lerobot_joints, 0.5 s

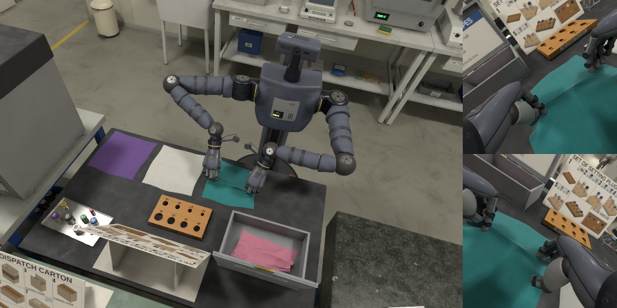R joints 102 81 -122 140 -144 56 -96, 417 -262 831, 5 15 -99, 100 -7 4, 38, tips 14 20 124, 22 73 126, 4 74 126, -13 74 122, -28 76 109. L joints 82 12 -98 111 40 -76 97, 454 -105 822, -1 -16 -99, -97 24 -3, 0, tips 12 -53 120, 21 -44 123, 3 -58 126, -13 -47 122, -28 -49 109. Torso joints 594. Base. Camera 1234 -109 2005, -63 -7 -77, -19 98 6
{"right_j1.pos": 102.2, "right_j2.pos": 81.4, "right_j3.pos": -122.4, "right_j4.pos": 140.3, "right_j5.pos": -143.7, "right_j6.pos": 55.8, "right_j7.pos": -95.9, "right_grip.pos": 40, "right_thumb_x.pos": 13.7, "right_thumb_y.pos": 20.1, "right_thumb_z.pos": 124.2, "right_index_x.pos": 22.1, "right_index_y.pos": 73.4, "right_index_z.pos": 126.1, "right_middle_x.pos": 3.9, "right_middle_y.pos": 73.7, "right_middle_z.pos": 125.6, "right_ring_x.pos": -12.7, "right_ring_y.pos": 73.5, "right_ring_z.pos": 121.6, "right_little_x.pos": -27.7, "right_little_y.pos": 76.0, "right_little_z.pos": 109.4, "left_j1.pos": 82.2, "left_j2.pos": 11.5, "left_j3.pos": -98.2, "left_j4.pos": 110.8, "left_j5.pos": 39.6, "left_j6.pos": -75.8, "left_j7.pos": 96.7, "left_grip.pos": 0, "left_thumb_x.pos": 12.1, "left_thumb_y.pos": -53.5, "left_thumb_z.pos": 120.1, "left_index_x.pos": 20.9, "left_index_y.pos": -44.1, "left_index_z.pos": 123.3, "left_middle_x.pos": 3.0, "left_middle_y.pos": -58.4, "left_middle_z.pos": 126.1, "left_ring_x.pos": -12.9, "left_ring_y.pos": -46.9, "left_ring_z.pos": 121.9, "left_little_x.pos": -27.6, "left_little_y.pos": -49.1, "left_little_z.pos": 109.1, "t1.pos": 594.3, "forward.pos": 0.0, "left.pos": 0.0, "turn_left.pos": 0.0}

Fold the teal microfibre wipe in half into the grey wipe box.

{"right_j1.pos": 101.5, "right_j2.pos": 81.4, "right_j3.pos": -122.8, "right_j4.pos": 140.6, "right_j5.pos": -145.0, "right_j6.pos": 55.6, "right_j7.pos": -95.0, "right_grip.pos": 56, "right_thumb_x.pos": 15.1, "right_thumb_y.pos": 12.6, "right_thumb_z.pos": 124.2, "right_index_x.pos": 20.7, "right_index_y.pos": 81.3, "right_index_z.pos": 124.7, "right_middle_x.pos": 4.0, "right_middle_y.pos": 81.5, "right_middle_z.pos": 124.7, "right_ring_x.pos": -12.7, "right_ring_y.pos": 81.6, "right_ring_z.pos": 121.6, "right_little_x.pos": -27.7, "right_little_y.pos": 83.8, "right_little_z.pos": 109.4, "left_j1.pos": 81.8, "left_j2.pos": 11.4, "left_j3.pos": -99.1, "left_j4.pos": 110.4, "left_j5.pos": 38.8, "left_j6.pos": -75.1, "left_j7.pos": 97.2, "left_grip.pos": 0, "left_thumb_x.pos": 21.0, "left_thumb_y.pos": -84.8, "left_thumb_z.pos": 98.1, "left_index_x.pos": 17.9, "left_index_y.pos": -23.8, "left_index_z.pos": 111.2, "left_middle_x.pos": 4.7, "left_middle_y.pos": -43.3, "left_middle_z.pos": 118.7, "left_ring_x.pos": -12.8, "left_ring_y.pos": -47.5, "left_ring_z.pos": 121.7, "left_little_x.pos": -27.5, "left_little_y.pos": -49.4, "left_little_z.pos": 109.1, "t1.pos": 593.9, "forward.pos": 0.0, "left.pos": 0.0, "turn_left.pos": 0.0}
